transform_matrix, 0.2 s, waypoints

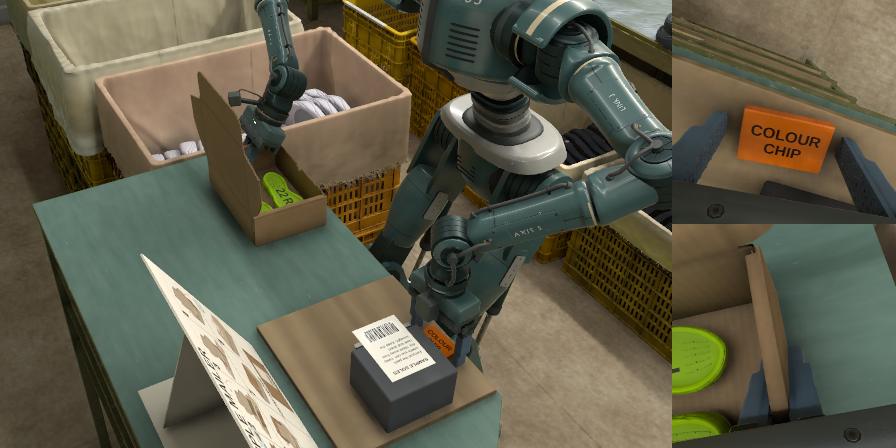R 448 -220 22, 55 -3 -83, -2 -100 2, 9. L 372 384 25, 0 0 -100, -12 99 0, 90. Base. Camera 972 1055 966, -40 -67 -62, -87 50 2
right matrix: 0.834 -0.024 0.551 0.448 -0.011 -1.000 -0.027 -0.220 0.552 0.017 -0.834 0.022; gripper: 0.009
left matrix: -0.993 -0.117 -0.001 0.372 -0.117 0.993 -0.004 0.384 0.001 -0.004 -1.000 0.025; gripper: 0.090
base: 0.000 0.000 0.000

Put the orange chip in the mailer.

right matrix: 0.822 -0.026 0.569 0.449 0.009 -0.998 -0.059 -0.223 0.569 0.054 -0.821 0.017; gripper: 0.001
left matrix: -0.993 -0.117 -0.001 0.373 -0.117 0.993 -0.004 0.384 0.001 -0.004 -1.000 0.024
